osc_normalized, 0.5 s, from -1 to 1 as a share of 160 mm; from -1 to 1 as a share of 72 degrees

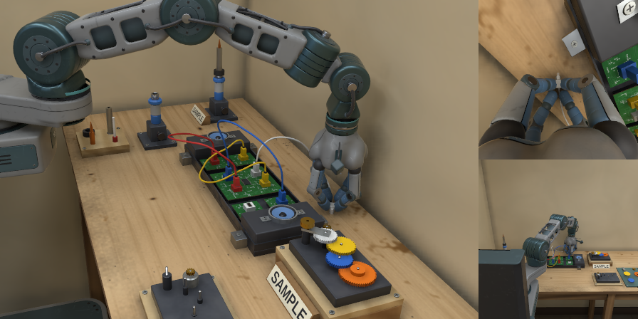R 683 -295 799, 5 7 -100, -25 97 6, 13, tips 0 -17 158, 18 0 158, 0 15 155, -16 0 156. Base. Camera 181 -1133 1359, 30 84 -45, 94 -33 3

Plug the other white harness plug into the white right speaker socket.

[0.000, 0.000, 0.020, 0.000, 0.000, 0.000, 0.87, 0.000, 0.000, 0.000, 0.000, 0.000, 0.000, 0.000, 0.000, 0.000, 0.000, 0.000, 0.000, 0.000, 0.000, 0.000]
